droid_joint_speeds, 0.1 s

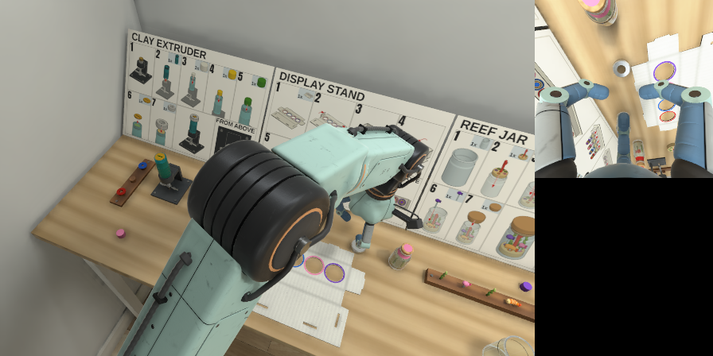R joints 22 26 86 5 59 -160, 489 -201 84, 0 1 -100, -71 71 1, 46, tips 0 -31 132, 27 15 132, -27 15 132. Torso joints 201. Base. Camera 42 -145 755, 57 22 -79, 40 -92 4

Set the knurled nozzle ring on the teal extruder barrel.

[0.05, 0.11, 0.07, 0.04, -0.21, -0.13, 0.68, 0.000, 0.000, 0.000, 0.000, 0.000, 0.000, 0.000, 0.000, 0.000, 0.000, 0.000, 0.000, 0.00]
